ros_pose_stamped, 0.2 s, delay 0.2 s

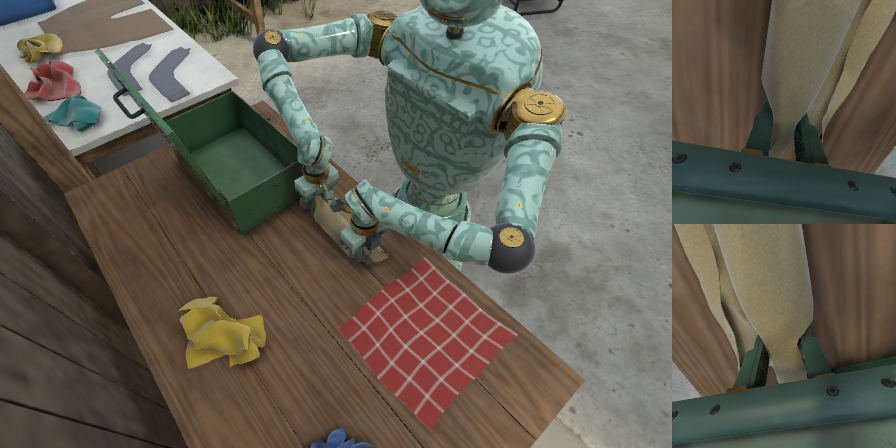R 458 -70 37, 0 0 -100, 100 -3 0, 32. L 466 129 36, 0 1 -100, -100 2 0, 22. Base. Camera 826 496 863, -36 -47 -81, -78 62 -2
right_pose: {position: {x: 0.4580, y: -0.0702, z: 0.0367}, orientation: {x: 0.716, y: 0.698, z: 0.000, w: 0.001}}
right_gripper: {position: 0.0323}
left_pose: {position: {x: 0.4661, y: 0.1294, z: 0.0362}, orientation: {x: -0.701, y: 0.713, z: 0.004, w: 0.001}}
left_gripper: {position: 0.0223}
base: {forward: 0.0000, left: 0.0000, turn_left: 0.000}

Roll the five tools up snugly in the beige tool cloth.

right_pose: {position: {x: 0.4572, y: -0.0700, z: 0.0380}, orientation: {x: 0.715, y: 0.699, z: 0.001, w: 0.001}}
right_gripper: {position: 0.0236}
left_pose: {position: {x: 0.4663, y: 0.1287, z: 0.0371}, orientation: {x: -0.701, y: 0.713, z: 0.004, w: 0.001}}
left_gripper: {position: 0.0133}
base: {forward: -0.0001, left: 0.0002, turn_left: 0.000}
